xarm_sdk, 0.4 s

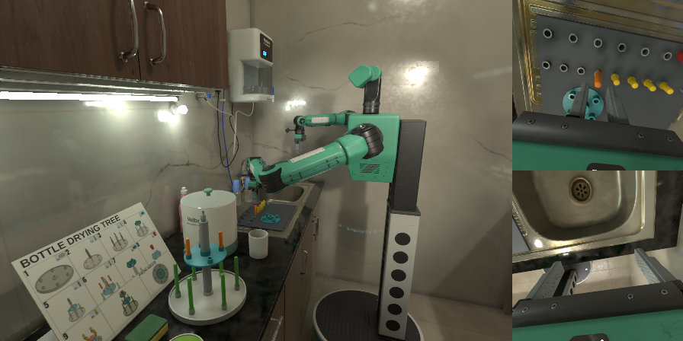R 476 -451 288, 0 1 -100, -1 -100 -1, 110. L 608 85 97, 1 1 -100, 0 -100 -1, 27. Base. Camera 120 1424 609, 33 -91 -23, -94 -34 -2
right.set_servo_cartesian([476.4, -450.9, 288.3, -179.7, 0.0, -0.7])
right.set_gripper_position(850)
left.set_servo_cartesian([608.2, 85.5, 97.0, -179.6, -0.3, -0.2])
left.set_gripper_position(205)
base.move(0.0, 0.0, 0.0)

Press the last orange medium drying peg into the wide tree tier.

right.set_servo_cartesian([476.5, -450.9, 288.3, -179.7, 0.0, -0.7])
left.set_servo_cartesian([608.7, 84.8, 76.7, -179.6, -0.3, -0.2])
base.move(0.0, 0.2, 0.0)
